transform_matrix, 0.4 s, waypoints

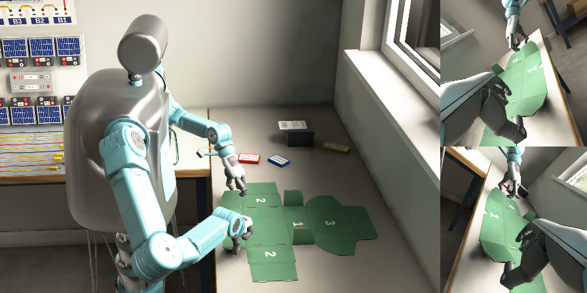R 361 -130 842, 7 12 -99, 44 88 14, 31, tips 14 15 107, 16 78 107, 6 43 74. L 343 145 841, 8 -11 -99, -55 82 -14, 32, tips 13 -14 107, 16 -78 107, 6 -44 75. Base. Camera 349 -1428 1898, -3 88 -48, 100 3 -2
right matrix: -0.893 0.444 0.073 0.361 0.450 0.885 0.123 -0.130 -0.010 0.143 -0.990 0.842; gripper: 0.031; thumb: 0.014 0.015 0.107; index: 0.016 0.078 0.107; middle: 0.006 0.043 0.074
left matrix: -0.830 -0.552 0.084 0.343 -0.558 0.822 -0.111 0.145 -0.008 -0.139 -0.990 0.841; gripper: 0.032; thumb: 0.013 -0.014 0.107; index: 0.016 -0.078 0.107; middle: 0.006 -0.044 0.075
base: 0.000 0.000 0.000

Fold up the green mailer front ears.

right matrix: -0.794 0.600 0.098 0.363 0.608 0.784 0.125 -0.079 -0.002 0.158 -0.987 0.861; gripper: 0.026; thumb: 0.020 0.019 0.105
left matrix: -0.707 -0.698 0.110 0.351 -0.707 0.699 -0.109 0.095 -0.001 -0.155 -0.988 0.860; gripper: 0.026; thumb: 0.020 -0.020 0.105; middle: 0.006 -0.044 0.074
